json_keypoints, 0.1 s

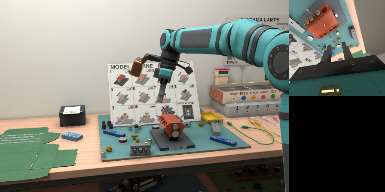R 616 390 196, -7 21 -98, -100 -3 7, 32. Camera -433 289 473, 96 15 -24, 15 -99 -1
{"arm": {"points": [625.1, 365.2, 313.6, 642.2, 390.7, 194.7, 590.2, 389.0, 198.3]}}

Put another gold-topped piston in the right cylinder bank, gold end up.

{"arm": {"points": [606.7, 412.8, 273.9, 628.0, 429.5, 154.1, 579.0, 411.6, 154.3]}}
